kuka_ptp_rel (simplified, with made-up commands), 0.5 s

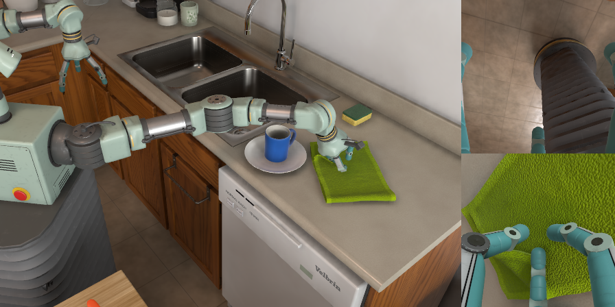R joints 94 57 79 43 90 87 -70, 269 -922 38, 29 -44 -85, -46 71 -52, 24, tips 0 -20 147, 17 10 147, -17 10 147. L joints 112 9 -91 82 -108 117 -56, 489 -14 130, 0 0 -100, 0 -100 0, 142, tips 0 82 147, 71 -41 147, -71 -41 147. Torso joints 285. Camera -857 -703 936, 78 9 -62, 12 -99 1

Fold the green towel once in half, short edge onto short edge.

R: PTP_REL {A1 -1.18, A2 -1.50, A3 1.71, A4 2.42, A5 0.03, A6 0.43, A7 -1.90}
R: GRIP(24.0)
